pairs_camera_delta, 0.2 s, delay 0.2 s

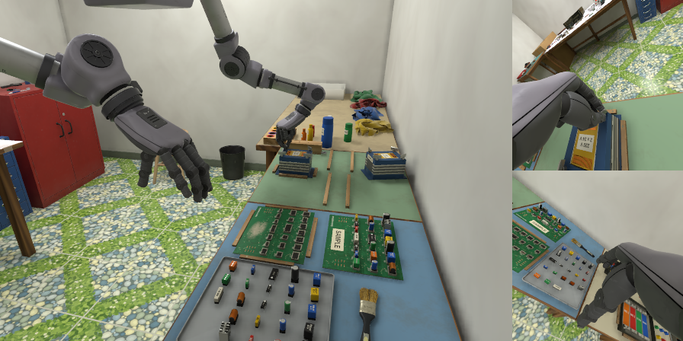R -141 24 573, 2 92 39, 96 9 -25, 96, tips 15 -12 123, 26 105 124, 5 106 125, -16 106 122, -40 102 103. L 117 -103 1338, 2 92 39, 98 -10 20, 0, tips 15 -40 124, 21 -53 126, 5 -52 125, -12 -42 57, -28 -40 52. Base. Camera 1316, -2 -92 -40

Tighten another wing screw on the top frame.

R: position x=+0 y=+0 z=+0 thumb thumb_x=+0 thumb_y=+0 thumb_z=+0 | L: position x=+0 y=+0 z=+0 rotation rx=+0.2 ry=-2.1 rz=-0.8 thumb thumb_x=+1 thumb_y=-13 thumb_z=-5 index index_x=-1 index_y=+8 index_z=-3 middle middle_x=+0 middle_y=+5 middle_z=-3 ring ring_x=+0 ring_y=-1 ring_z=-1 little little_x=+0 little_y=+0 little_z=+0
